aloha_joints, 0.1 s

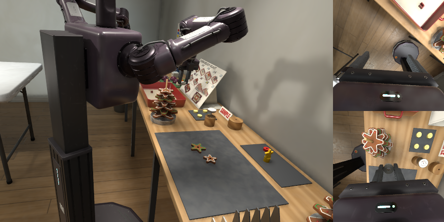R joints 123 30 -106 107 -72 26 -81, 458 -55 254, 5 16 -99, 94 -33 0, 29. L joints -1 129 2 117 -71 34 126, 384 403 255, 0 0 -100, 5 -100 0, 110. Torso joints 765. Base. Camera -368 -758 555, 66 64 -40, 72 -68 10
[-0.022, 2.245, 0.041, 2.035, -1.238, 0.595, 2.206, 1.00, 2.152, 0.525, -1.852, 1.872, -1.252, 0.462, -1.414, 0.26, 0.765, 0.000, 0.000, 0.000]

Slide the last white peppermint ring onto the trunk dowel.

[-0.020, 2.245, 0.041, 2.035, -1.239, 0.596, 2.206, 1.00, 2.209, 0.395, -1.847, 1.830, -1.203, 0.523, -1.305, 0.22, 0.764, 0.000, 0.000, 0.000]
